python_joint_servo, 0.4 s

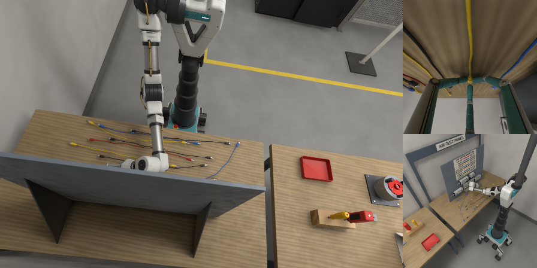R joints 34 -5 -16 48 -40 -97 47, 611 -320 815, -2 -73 -69, 86 -37 36, 13, tips 0 -11 200, 9 8 198, -13 8 199. Torso joints 457. Base. Camera 911 23 1964, -45 7 -89, -10 99 13
arm.servo_j([0.601, -0.094, -0.283, 0.841, -0.694, -1.700, 0.827])
arm.gripper.move(0.013)
arm.move_thumb(0.000, -0.011, 0.200)
arm.move_index(0.009, 0.008, 0.198)
arm.move_middle(-0.013, 0.008, 0.199)
torso.move(0.457)
base.move(0.000, 0.000, 0.000)

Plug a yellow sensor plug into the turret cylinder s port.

arm.servo_j([0.531, -0.069, -0.298, 1.052, -0.713, -1.737, 0.681])
arm.gripper.move(0.000)
arm.move_thumb(0.000, -0.003, 0.198)
arm.move_index(0.002, -0.003, 0.194)
